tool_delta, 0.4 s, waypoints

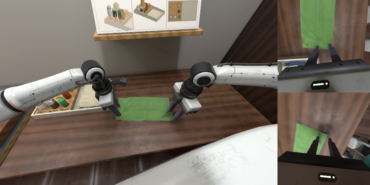R 171 456 254, -11 99 1, 21 3 -98, 39. L -110 457 281, 15 99 4, 20 1 -98, 42. Base. Head -19 49. Camera 1305, 0 75 66, 100 0 0

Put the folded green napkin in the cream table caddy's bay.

R482490490504511448504 L509477489513506450504 B500500500 E501500
